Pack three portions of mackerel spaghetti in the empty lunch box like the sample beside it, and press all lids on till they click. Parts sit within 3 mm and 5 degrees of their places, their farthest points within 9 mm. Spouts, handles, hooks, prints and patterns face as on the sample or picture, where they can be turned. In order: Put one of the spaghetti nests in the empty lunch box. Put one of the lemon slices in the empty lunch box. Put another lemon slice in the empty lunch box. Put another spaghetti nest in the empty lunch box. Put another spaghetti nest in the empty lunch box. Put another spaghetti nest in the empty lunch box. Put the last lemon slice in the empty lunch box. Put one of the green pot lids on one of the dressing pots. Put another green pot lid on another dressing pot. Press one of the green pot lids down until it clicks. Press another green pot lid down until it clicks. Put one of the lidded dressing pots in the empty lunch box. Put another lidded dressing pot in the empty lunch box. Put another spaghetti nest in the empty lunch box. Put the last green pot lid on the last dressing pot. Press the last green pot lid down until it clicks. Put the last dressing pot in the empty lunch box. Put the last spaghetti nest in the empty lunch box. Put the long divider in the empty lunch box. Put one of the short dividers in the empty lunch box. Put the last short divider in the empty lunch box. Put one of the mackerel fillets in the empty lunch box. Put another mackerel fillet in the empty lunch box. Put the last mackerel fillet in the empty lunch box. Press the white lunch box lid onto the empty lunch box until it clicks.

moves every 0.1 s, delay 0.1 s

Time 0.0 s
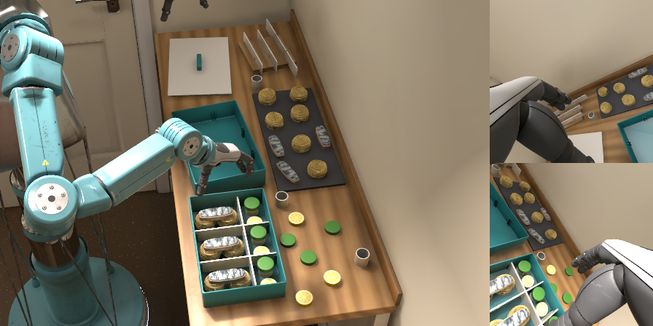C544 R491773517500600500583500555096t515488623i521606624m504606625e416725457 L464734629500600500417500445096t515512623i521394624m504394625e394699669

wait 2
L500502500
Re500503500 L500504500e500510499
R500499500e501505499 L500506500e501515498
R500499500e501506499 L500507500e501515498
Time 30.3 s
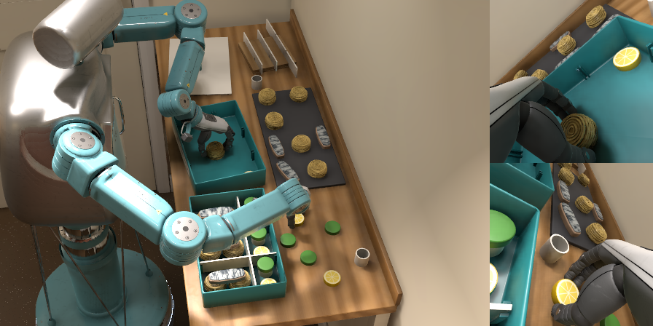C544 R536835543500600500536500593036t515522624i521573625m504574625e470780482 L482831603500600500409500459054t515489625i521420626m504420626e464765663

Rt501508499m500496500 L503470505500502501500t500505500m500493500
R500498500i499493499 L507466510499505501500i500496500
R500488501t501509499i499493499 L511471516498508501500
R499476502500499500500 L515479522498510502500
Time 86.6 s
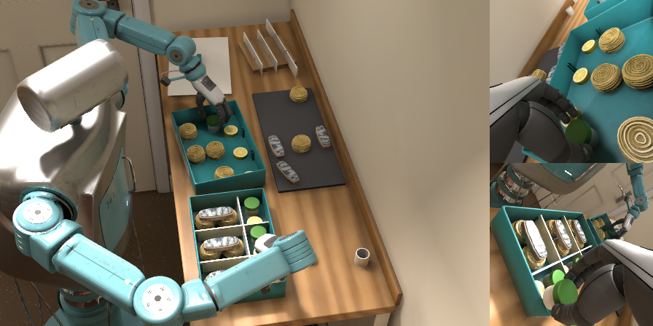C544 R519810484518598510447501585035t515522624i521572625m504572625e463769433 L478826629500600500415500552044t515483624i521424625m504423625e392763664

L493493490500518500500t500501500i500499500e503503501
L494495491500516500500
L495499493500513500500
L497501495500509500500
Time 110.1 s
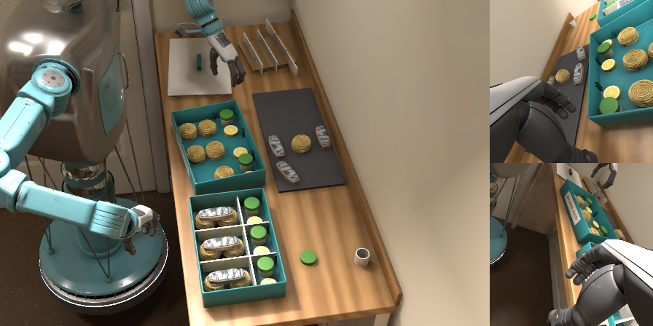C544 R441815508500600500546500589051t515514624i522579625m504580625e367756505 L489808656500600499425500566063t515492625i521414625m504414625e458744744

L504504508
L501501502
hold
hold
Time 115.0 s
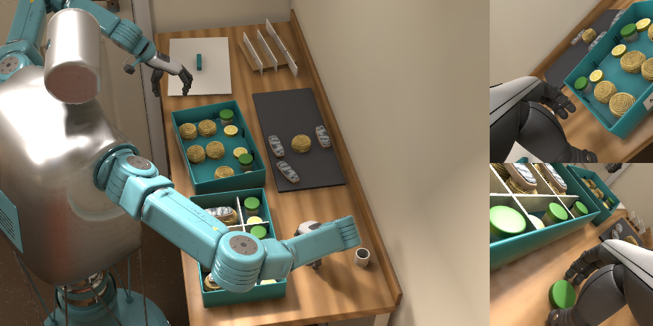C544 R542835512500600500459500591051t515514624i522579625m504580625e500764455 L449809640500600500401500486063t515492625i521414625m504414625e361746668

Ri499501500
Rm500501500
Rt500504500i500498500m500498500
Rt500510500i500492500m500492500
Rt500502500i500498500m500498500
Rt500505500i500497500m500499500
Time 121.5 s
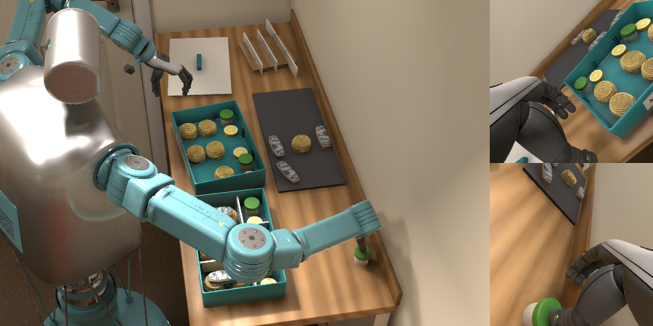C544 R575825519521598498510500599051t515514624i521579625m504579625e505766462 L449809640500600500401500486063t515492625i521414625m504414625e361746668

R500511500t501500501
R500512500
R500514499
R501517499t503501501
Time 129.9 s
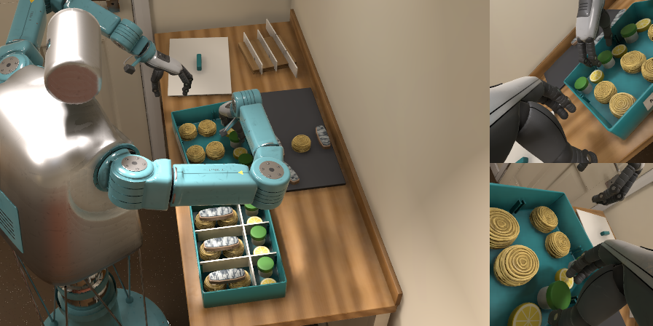C544 R496823613518598510448501586057t515512624i521583626m503584625e515775519 L449809640500600500401500486063t515492625i521414625m504414625e361746668

R529481500495516502500m501501500
R536490501494520502500
R545499501492525503500
R552504500491529505500
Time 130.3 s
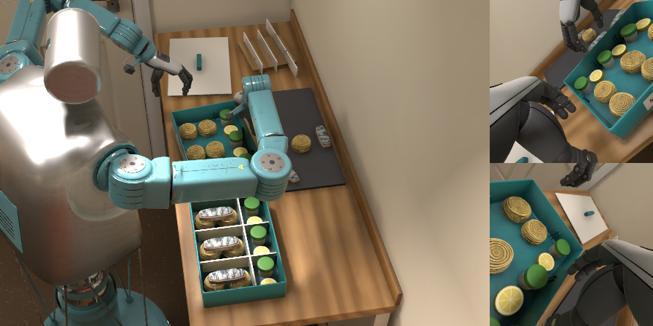C544 R507814613516599499469506595066t515506624i521587625m504588625e516770520 L449809640500600500401500486063t515492625i521414625m504414625e361746668

R556508499491530506500
R555508500492530506500
R549509500494527505500
R541510500496522505500
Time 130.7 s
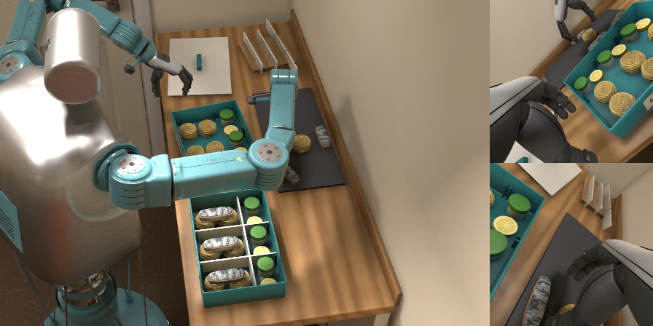C544 R530817612503598481510518598067t515506624i521587625m504588625e514768527 L449809640500600500401500486063t515492625i521414625m504414625e361746668

R530513499497516503500
R519515499498510502500
R509511500
hold
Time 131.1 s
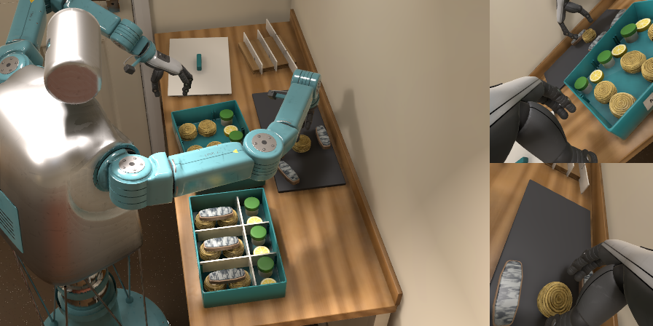C544 R543822611491597477533525591067t515506624i521587625m504588625e511769535 L449809640500600500401500486063t515492625i521414625m504414625e361746668

R500500500500500499500
hold
R500500500
R500501500
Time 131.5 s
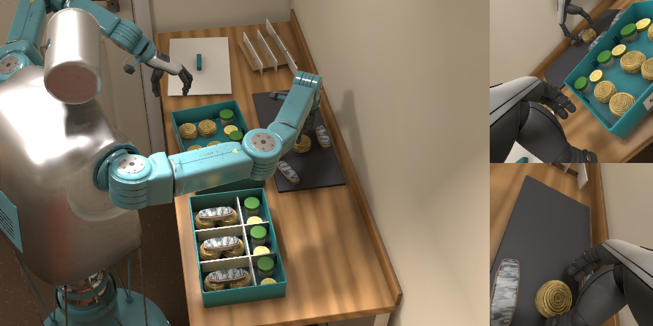C544 R543823612491597477534524591067t515506624i521587625m504588625e511769535 L449809640500600500401500486063t515492625i521414625m504414625e361746668

R500503500
R500505499
R499505499
R499505499e501499498
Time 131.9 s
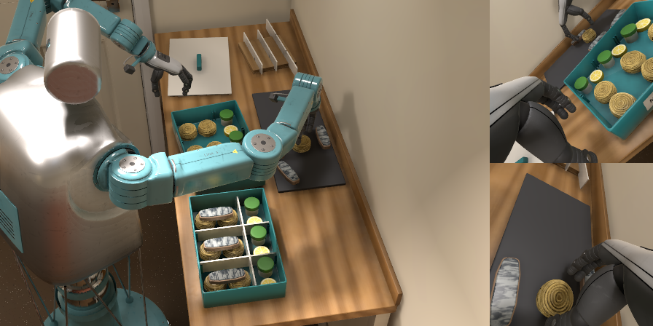C544 R543824611491597477534524591067t515506624i521587625m504588625e511770535 L449809640500600500401500486063t515492625i521414625m504414625e361746668

R499506499
R500505499
R500506499
R500506499
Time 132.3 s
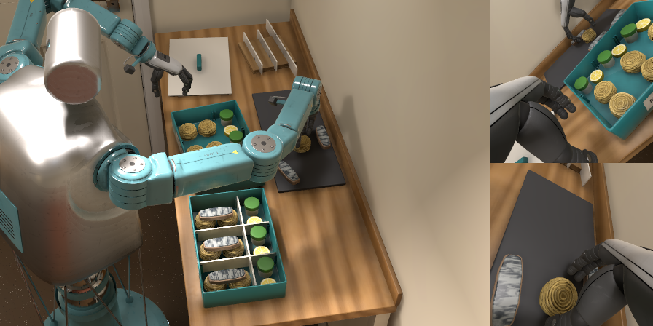C544 R543827611492597477534524591067t515506624i521587625m504588625e511770534 L449809640500600500401500486063t515492625i521414625m504414625e361746668

R499506499
R499505499
R499505499
R500505500
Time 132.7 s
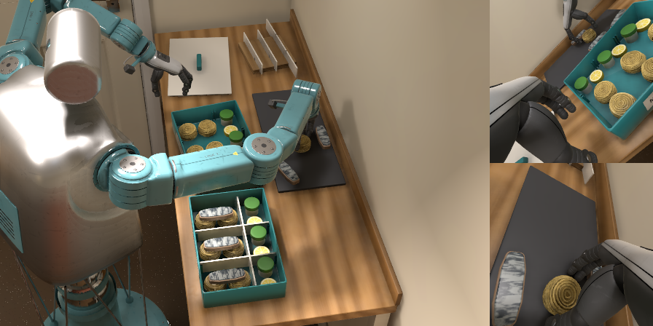C544 R543829610491597477534524591067t515506624i521587625m504588625e512771534 L449809640500600500401500486063t515492625i521414625m504414625e361746668

R500504500
hold
hold
R500500500
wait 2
Rt500506500i500495500m500494500 L495500511500496500500t500494500i500506500m500505500
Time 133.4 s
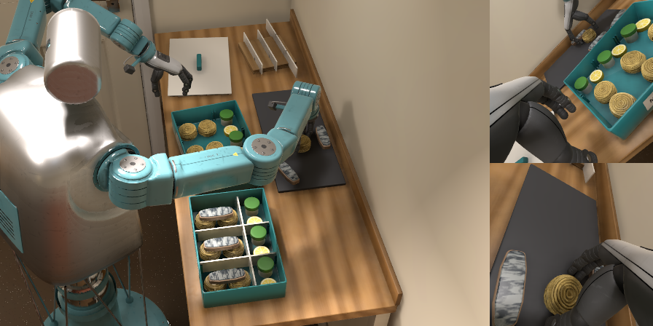C544 R543830610492597477534524591067t515506624i521587625m504588625e511772534 L449809640500600500401500486063t515492625i521414625m504414625e361746668

Rt500512500i500489500m500489500 L489500524500490500500t500489500i500511500m500511500
Ri500488500m500488500 L482500540500484500500t500488500i500512500m500512500
Rt500504500i500498500m500499500 L477500552500480500500t500489500i500512500m500512500
Rt501506499i500498499m500500499 L474500559500476500500t500490500i500512500m500512500e468507496
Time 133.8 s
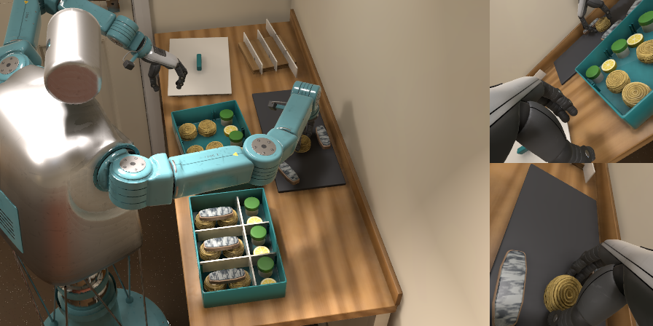C544 R543830611491597477534524591050t515514624i521579626m504579626e511772534 L445809649500600500404500473046t515484625i521424625m504423625e354748668

Rt501511499i500496499m500499499 L473501562500475500500t500490500i500505500m500505500e472504495
Rt501509499 L472500563500475500500t500497500i500505500m500505500
Rt500509499i500492500m500495500 L472500563501475501500t500496500
Rt500509499 L472500563501475501500t500498499i500504499
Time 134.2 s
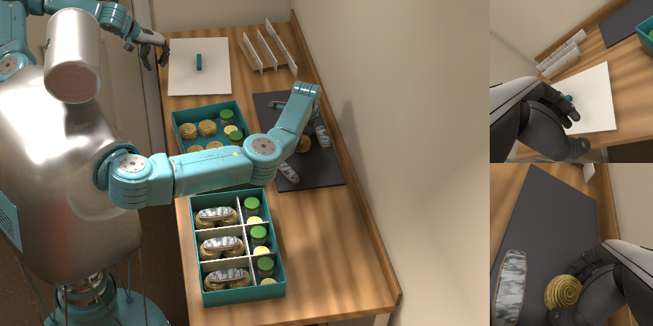C544 R543830610491597477534524591048t515517624i521580625m504580625e511772534 L433809675501600499420500440026t516473625i521433625m504432625e341750666

R500498500 L473500563500475500500t500498500i500501500
R497490500500499500500t500510499i500493499m500496499 L473500562500475500500e497500500
R493481500500496500500 L473500560501475500500e503497501
R485477501500491500500 L476499554501478500500
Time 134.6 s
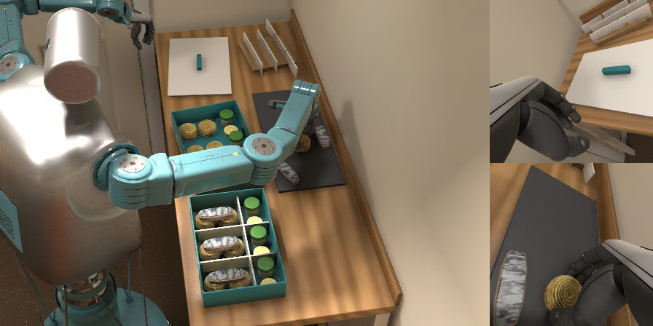C544 R542829610492597477533525591047t515517624i521578626m504578625e512771533 L421809702500600499447499415022t516472625i521435625m504434625e337752665

R475476501500485500500 L480499546501482501500
R464479502500479500500 L486500534501486501500
R458482502500474500500 L491500524501490500500
R454485502500472501500 L496500513
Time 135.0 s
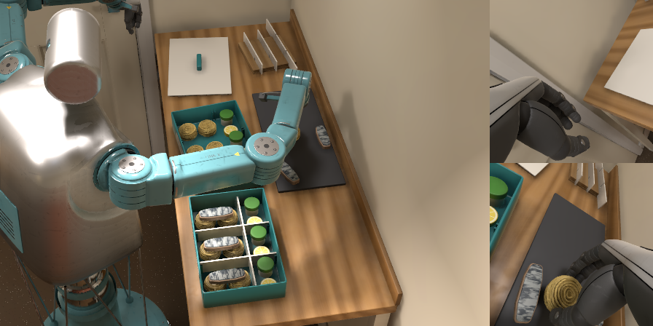C544 R532819611497597476514524596046t515516624i521578625m504578625e513768530 L412809722500600499473499404022t516472625i521435626m504434625e340752666

R453486502500471501500e500495502
R452487503500471501500e498495506 L500500500
R453487502499471500500e497495509
R455489502499473500500e496497511
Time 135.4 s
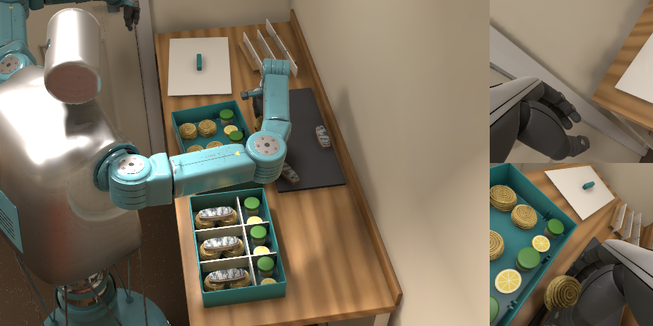C544 R513813612507597477472524593046t514516624i521578625m504578625e513766530 L411809726500600500477500403022t516472625i521435626m504434625e341752666

R459491502500475501500e496498511
R466495502500479501500
R473501501500484501500t502510498
R482508501500489501500
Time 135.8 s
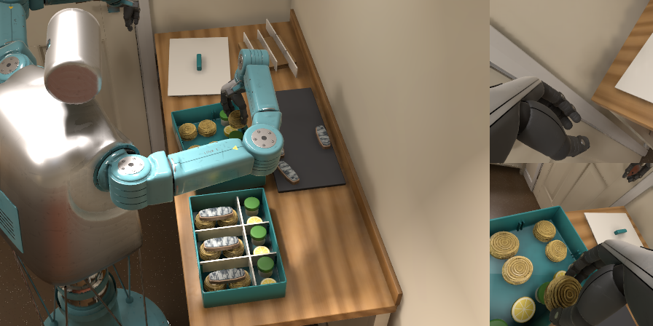C544 R496809613515597481440524577046t514516624i521578625m504578625e512765535 L411809726500600500477500403022t516472625i521435626m504434625e341752666

R489512500500494500500
R495508500499497500500
R499503500
hold
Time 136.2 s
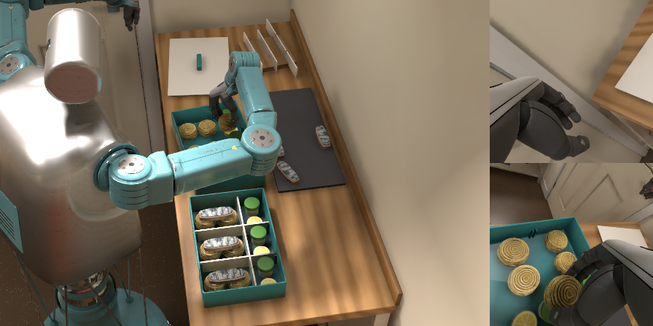C544 R490813613517597483432524569046t516517624i521578625m504578625e511768537 L411809726500600500477500403022t516472625i521435626m504434625e341752666

hold
hold
B499504495
B498510485
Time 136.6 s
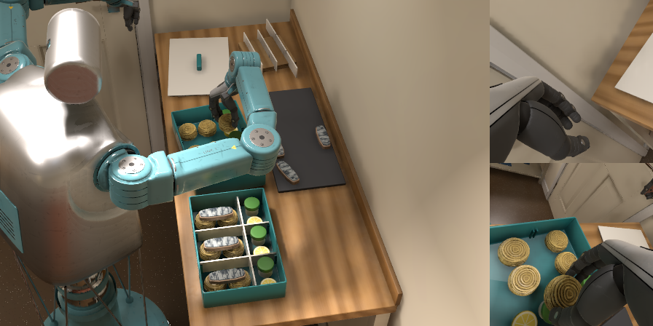C544 R490813613517597482432524569046t516517624i521578625m504578625e510768537 L411809726500600500477500403022t516472625i521435626m504434625e341752666

B498517474
B497525463
B496531454
B495536446
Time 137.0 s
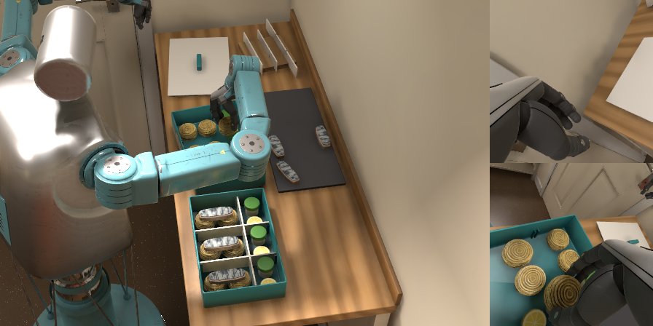C544 R490813609515597481439524575046t516517624i521578625m504578625e505768533 L422809728500600500468500405022t516472625i521435626m504434625e345752674

B495541439
Rt500510499i499493499 B495546433
B495549428
B494550425
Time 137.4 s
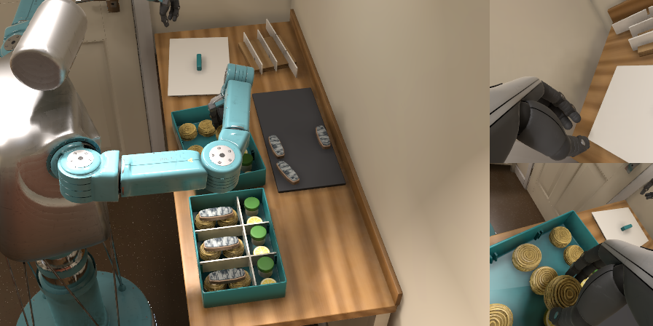C544 R488813601511597478454524586046t515517624i521578625m504578625e489768524 L444809731500600500450500413022t516472625i521435626m504434625e358752692

B494551423
B495552422
B495551424
B495549427
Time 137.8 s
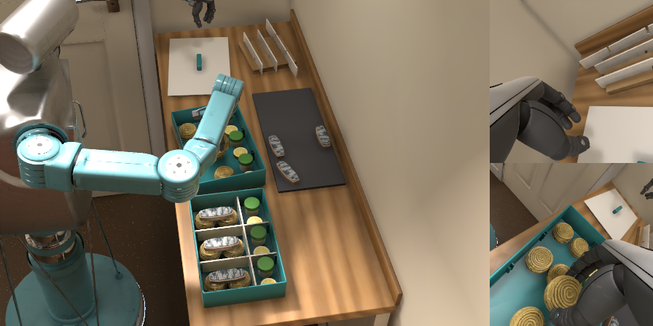C544 R484813591506597476476524594046t515516624i521578625m504578625e466768516 L472809729500600500431500428022t516472625i521435626m504434625e379752711

B495546431
B495543436
B495538444
B496532452
